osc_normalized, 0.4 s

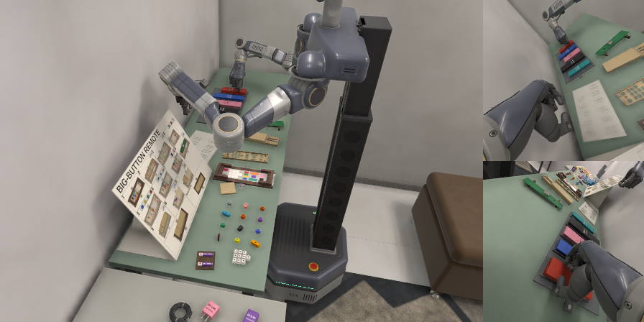R 429 -448 28, 0 3 -100, 0 100 3, 14, tips 16 26 106, 17 67 108, 6 43 73, -10 40 65, -21 40 59. L 531 105 204, 0 0 -100, -6 100 0, 8, tips 17 -31 106, 18 -63 108, 6 -43 74, -10 -41 66, -22 -39 59. Base. Camera 136 1215 915, 12 -76 -63, -98 -18 3

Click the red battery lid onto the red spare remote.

[-0.001, 0.001, -0.026, 0.000, 0.000, 0.000, 0.81, 0.005, 0.015, 0.001, 0.004, -0.007, -0.003, 0.002, -0.001, -0.007, 0.002, 0.003, -0.008, 0.000, -0.002, -0.001, 0.000, 0.000, 0.000, 0.000, 0.000, 0.000, 0.84, 0.000, 0.000, 0.000, 0.000, 0.000, 0.000, 0.000, 0.000, 0.000, 0.000, 0.000, 0.000, 0.000, 0.000, 0.000, 0.000, 0.000, 0.000]
